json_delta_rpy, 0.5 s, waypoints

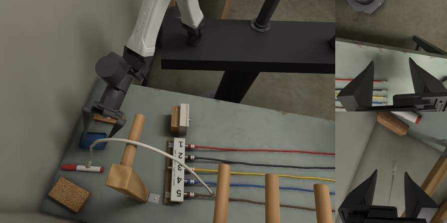R 536 -601 146, 92 -32 -22, 22 90 -36, 58. L 399 298 80, -3 -1 -100, -9 100 -1, 75. Camera 721 -395 702, -45 -1 -89, -3 100 1

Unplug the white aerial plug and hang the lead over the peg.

{"right": {"position": {"x": -68.9, "y": 25.9, "z": 6.9}, "rotation": {"roll": 0.4, "pitch": 0.1, "yaw": 0.0}, "grip": 1.00}, "left": {"position": {"x": -0.1, "y": -0.1, "z": 0.0}}}
